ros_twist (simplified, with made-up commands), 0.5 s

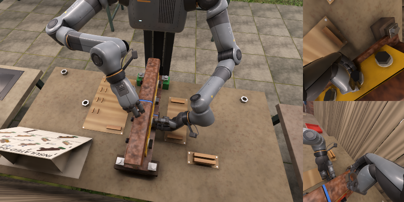R 563 -8 271, -9 19 -98, 87 50 2, 30, tips 16 23 123, 26 69 124, 6 69 124, -13 42 57. L 554 68 112, -1 -100 -1, 0 -1 100, 35, tips 17 -20 123, 26 -72 125, 6 -71 124, -13 -40 67. Base. Camera 840 88 795, -51 -8 -86, -15 99 0

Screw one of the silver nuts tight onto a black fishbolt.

right_twist: {linear: {x: -0.008, y: -0.103, z: -0.026}, angular: {x: 1.02, y: 0.56, z: -0.55}}
right_gripper: {position: 0.015}
right_thumb: {thumb_x: 0.000, thumb_y: 0.000, thumb_z: 0.000}
right_index: {index_x: 0.000, index_y: 0.000, index_z: 0.000}
right_middle: {middle_x: 0.000, middle_y: 0.000, middle_z: 0.000}
right_ring: {ring_x: 0.000, ring_y: 0.000, ring_z: 0.000}
left_twist: {linear: {x: 0.001, y: -0.001, z: 0.000}, angular: {x: 0.00, y: 0.00, z: 0.00}}
left_gripper: {position: 0.016}
left_thumb: {thumb_x: 0.004, thumb_y: -0.056, thumb_z: -0.016}
left_index: {index_x: -0.003, index_y: 0.025, index_z: -0.008}
left_middle: {middle_x: 0.000, middle_y: 0.024, middle_z: -0.010}
left_ring: {ring_x: 0.000, ring_y: -0.002, ring_z: -0.005}
cmd_vel: {linear: {x: 0.000, y: 0.000}, angular: {z: -0.002}}
